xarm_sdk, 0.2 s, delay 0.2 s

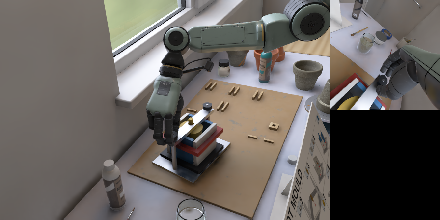R 648 350 905, 0 0 -100, 0 100 0, 37, tips 19 26 149, 31 82 149, 8 82 149, -14 49 75. Camera 320 1020 1478, 38 -75 -55, -91 -41 -7
arm.set_servo_cartesian([648.1, 349.9, 904.6, -180.0, 0.0, -179.9])
arm.set_gripper_position(272)
arm.move_thumb(18.8, 26.4, 148.6)
arm.move_index(31.0, 82.3, 149.5)
arm.move_middle(8.0, 82.3, 149.5)
arm.move_ring(-13.6, 48.9, 74.6)

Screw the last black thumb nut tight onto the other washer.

arm.set_servo_cartesian([646.9, 346.8, 906.4, -180.0, 0.0, -190.3])
arm.set_gripper_position(211)
arm.move_thumb(19.6, 27.8, 148.8)
arm.move_index(31.0, 74.4, 150.1)
arm.move_middle(8.0, 74.9, 150.1)
arm.move_ring(-13.6, 47.9, 79.6)
